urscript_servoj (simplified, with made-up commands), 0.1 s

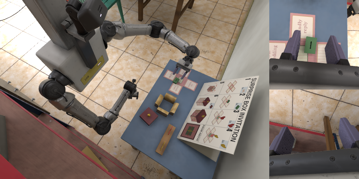R joints 36 5 -84 103 39 -100 154, 279 90 600, -4 0 -100, 90 44 -3, 94. L joints 56 55 -54 83 -61 82 -76, 544 307 836, -9 -76 -64, -99 11 0, 53. Torso joints 185. Base. Camera 591 -288 1687, -26 37 -89, 85 52 -4
right: servoj([0.6291, 0.0848, -1.4595, 1.7895, 0.6830, -1.7401, 2.6887])
right: rq_move(0)
left: servoj([0.9807, 0.9644, -0.9353, 1.4504, -1.0582, 1.4323, -1.3345])
left: rq_move(112)
set_torso([0.185])
set_base([0.000, 0.000, 0.0000])

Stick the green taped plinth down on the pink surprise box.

left: servoj([0.9772, 0.9572, -0.9377, 1.4210, -1.0610, 1.4461, -1.3647])
